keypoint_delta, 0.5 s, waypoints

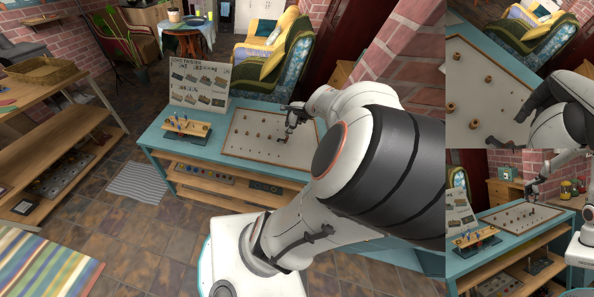R 330 526 554, 0 100 4, 22 -4 98, 24, tips 21 35 176, 22 98 178, 9 62 105, -14 57 94, -30 56 85. Base. Head -6 51. Camera 645, 0 78 62, 100 0 0

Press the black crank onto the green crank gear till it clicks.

R503537500502501500505501500t500500500i499500500m500500499r500500500l500500500 B500500500 E500500
